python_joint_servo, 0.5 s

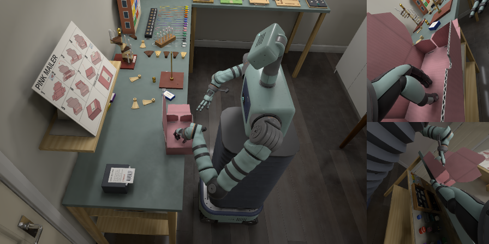R joints -32 50 -5 125 95 -45 -48, 235 -267 818, 16 21 -96, 58 77 27, 25, tips 47 87 62, 22 120 82, 3 129 86. L joints 35 32 -54 118 50 -86 58, 378 22 865, 0 0 -100, -75 66 0, 24, tips 13 -21 104, 18 -58 105, 4 -58 105. Torso joints 294. Base. Camera 367 849 2042, 0 -63 -78, -100 -3 2
right.servo_j([-0.558, 0.872, -0.080, 2.179, 1.662, -0.777, -0.831])
right.gripper.move(0.025)
right.move_thumb(0.047, 0.087, 0.062)
right.move_index(0.022, 0.120, 0.082)
right.move_middle(0.003, 0.129, 0.086)
left.servo_j([0.612, 0.558, -0.947, 2.061, 0.871, -1.494, 1.005])
left.gripper.move(0.024)
left.move_thumb(0.013, -0.021, 0.104)
left.move_index(0.018, -0.058, 0.105)
left.move_middle(0.004, -0.058, 0.105)
torso.move(0.294)
base.move(0.000, 0.000, 0.000)

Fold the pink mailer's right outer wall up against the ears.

right.servo_j([-0.405, 0.728, -0.174, 2.121, 1.449, -0.776, -0.664])
right.move_thumb(0.047, 0.088, 0.062)
right.move_index(0.023, 0.120, 0.081)
left.servo_j([0.602, 0.554, -0.958, 2.042, 0.853, -1.472, 0.990])
left.gripper.move(0.025)
left.move_thumb(0.013, -0.021, 0.105)
left.move_index(0.019, -0.058, 0.106)
left.move_middle(0.003, -0.058, 0.106)
